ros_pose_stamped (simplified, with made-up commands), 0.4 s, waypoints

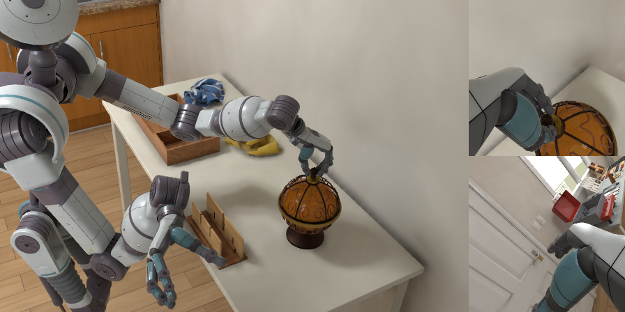R 490 -589 478, 69 -68 -25, -70 -72 0, 119, tips 21 -14 152, 30 130 154, 6 130 155. L 832 28 299, 0 -1 -100, -96 -28 1, 19, tips 22 -40 152, 33 -78 153, 9 -80 154. Base. Camera 557 -1369 1379, 1 80 -59, 100 1 2
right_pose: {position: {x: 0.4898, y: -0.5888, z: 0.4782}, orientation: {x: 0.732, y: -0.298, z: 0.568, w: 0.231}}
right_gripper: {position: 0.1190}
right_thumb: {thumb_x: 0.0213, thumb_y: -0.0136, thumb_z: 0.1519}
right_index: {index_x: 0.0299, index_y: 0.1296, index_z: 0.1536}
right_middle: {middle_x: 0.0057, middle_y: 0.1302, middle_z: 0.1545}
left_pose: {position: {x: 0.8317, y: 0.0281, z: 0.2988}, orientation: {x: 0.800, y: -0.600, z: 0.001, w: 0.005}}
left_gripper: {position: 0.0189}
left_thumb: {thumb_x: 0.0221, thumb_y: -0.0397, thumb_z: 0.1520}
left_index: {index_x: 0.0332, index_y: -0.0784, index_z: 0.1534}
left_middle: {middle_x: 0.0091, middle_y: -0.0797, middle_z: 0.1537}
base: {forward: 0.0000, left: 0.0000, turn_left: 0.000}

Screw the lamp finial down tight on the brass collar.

right_pose: {position: {x: 0.4898, y: -0.5877, z: 0.4787}, orientation: {x: 0.732, y: -0.297, z: 0.568, w: 0.231}}
right_thumb: {thumb_x: 0.0212, thumb_y: -0.0135, thumb_z: 0.1519}
left_pose: {position: {x: 0.8314, y: 0.0311, z: 0.2968}, orientation: {x: 0.474, y: -0.881, z: 0.005, w: 0.003}}
left_gripper: {position: 0.0039}
left_thumb: {thumb_x: 0.0217, thumb_y: -0.0494, thumb_z: 0.1497}
left_index: {index_x: 0.0329, index_y: -0.0741, index_z: 0.1529}
left_middle: {middle_x: 0.0086, middle_y: -0.0740, middle_z: 0.1520}
base: {forward: 0.0001, left: -0.0001, turn_left: 0.000}
